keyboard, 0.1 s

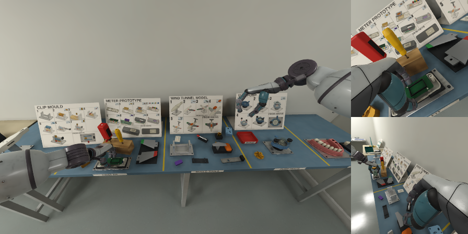R 364 343 496, -29 91 -30, -72 0 69, 34, tips 21 31 153, 30 86 154, 6 86 154. L -399 650 412, 0 100 2, 1 2 -100, 42, tips 22 -24 154, 30 -86 155, 6 -86 154. Base. Camera 688, 0 61 79, 100 0 0

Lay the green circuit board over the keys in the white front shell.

R> x1 L> thumb 0 2 0 index 0 -1 -1 middle 0 -2 0
